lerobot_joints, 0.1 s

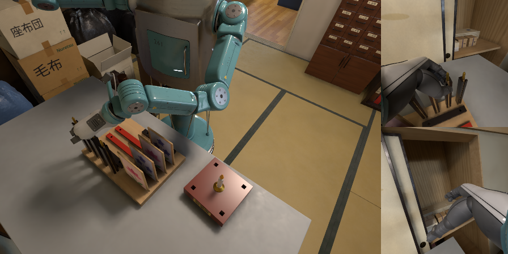R joints 96 57 -42 131 33 -104 113, 525 -292 480, 85 26 -45, 44 -83 36, 96, tips 15 -12 123, 21 106 124, 4 106 125. L joints 67 11 -38 77 54 -68 39, 629 -16 170, -14 -60 -79, -97 22 0, 12, tips 15 -34 124, 24 -60 125, 7 -61 124. Torso joints 264. Base. Camera 868 434 690, -59 -26 -77, -43 90 3
{"right_j1.pos": 95.8, "right_j2.pos": 56.9, "right_j3.pos": -41.9, "right_j4.pos": 131.5, "right_j5.pos": 33.2, "right_j6.pos": -103.6, "right_j7.pos": 113.1, "right_grip.pos": 100, "right_thumb_x.pos": 15.0, "right_thumb_y.pos": -12.0, "right_thumb_z.pos": 123.1, "right_index_x.pos": 21.2, "right_index_y.pos": 105.6, "right_index_z.pos": 124.3, "right_middle_x.pos": 4.0, "right_middle_y.pos": 106.3, "right_middle_z.pos": 125.3, "left_j1.pos": 67.1, "left_j2.pos": 10.5, "left_j3.pos": -37.6, "left_j4.pos": 76.6, "left_j5.pos": 54.4, "left_j6.pos": -68.4, "left_j7.pos": 39.0, "left_grip.pos": 12, "left_thumb_x.pos": 15.3, "left_thumb_y.pos": -33.7, "left_thumb_z.pos": 123.8, "left_index_x.pos": 23.8, "left_index_y.pos": -60.5, "left_index_z.pos": 125.1, "left_middle_x.pos": 6.8, "left_middle_y.pos": -60.8, "left_middle_z.pos": 124.4, "t1.pos": 264.0, "forward.pos": 0.0, "left.pos": 0.0, "turn_left.pos": 0.0}

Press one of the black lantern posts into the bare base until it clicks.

{"right_j1.pos": 95.8, "right_j2.pos": 56.8, "right_j3.pos": -41.9, "right_j4.pos": 131.5, "right_j5.pos": 33.2, "right_j6.pos": -103.7, "right_j7.pos": 113.1, "right_grip.pos": 100, "right_thumb_x.pos": 15.0, "right_thumb_y.pos": -12.0, "right_thumb_z.pos": 123.1, "right_index_x.pos": 21.2, "right_index_y.pos": 105.6, "right_index_z.pos": 124.3, "right_middle_x.pos": 4.0, "right_middle_y.pos": 106.3, "right_middle_z.pos": 125.3, "left_j1.pos": 69.2, "left_j2.pos": 11.0, "left_j3.pos": -36.8, "left_j4.pos": 79.0, "left_j5.pos": 55.0, "left_j6.pos": -71.8, "left_j7.pos": 41.3, "left_grip.pos": 0, "left_thumb_x.pos": 17.5, "left_thumb_y.pos": -57.1, "left_thumb_z.pos": 113.9, "left_index_x.pos": 22.0, "left_index_y.pos": -48.9, "left_index_z.pos": 120.5, "left_middle_x.pos": 5.4, "left_middle_y.pos": -50.1, "left_middle_z.pos": 119.3, "t1.pos": 264.0, "forward.pos": 0.0, "left.pos": 0.0, "turn_left.pos": 0.0}
